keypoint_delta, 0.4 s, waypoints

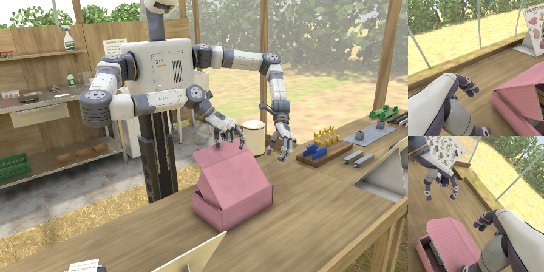R 67 423 979, 11 99 4, 92 -8 -39, 75, tips 15 1 124, 24 92 125, 7 92 125, -10 41 66, -21 39 60. L 254 510 1050, -41 86 -29, -38 13 92, 68, tips 15 -5 124, 23 -88 126, 6 -88 125, -10 -40 66, -21 -39 60. Base. Camera 669, -2 36 93, 100 7 0

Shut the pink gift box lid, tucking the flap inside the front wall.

R500500500t500500500i500501500m500500500r500500500l500500500 L504499457523512528483503509t500500500i500500500m500500500r500500500l500500500 B500500500
